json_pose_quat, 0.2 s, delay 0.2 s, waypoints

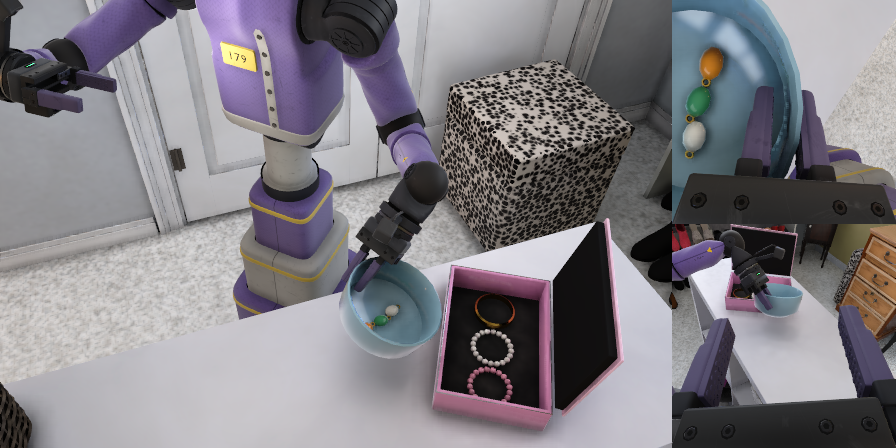R 349 -71 439, -19 98 -7, 94 20 27, 68. L 279 277 167, 70 -30 -65, -21 -95 21, 13. Camera 799 510 904, -61 -31 -73, -45 89 -1
{"right": {"position": [0.349, -0.071, 0.439], "rotation": [0.461, -0.382, -0.624, -0.503], "gripper": 0.068}, "left": {"position": [0.279, 0.277, 0.167], "rotation": [0.141, 0.906, -0.054, 0.396], "gripper": 0.013}}

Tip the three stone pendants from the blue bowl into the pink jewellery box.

{"right": {"rotation": [0.461, -0.381, -0.624, -0.503]}, "left": {"position": [0.275, 0.310, 0.189], "rotation": [0.209, 0.876, 0.073, 0.429], "gripper": 0.000}}
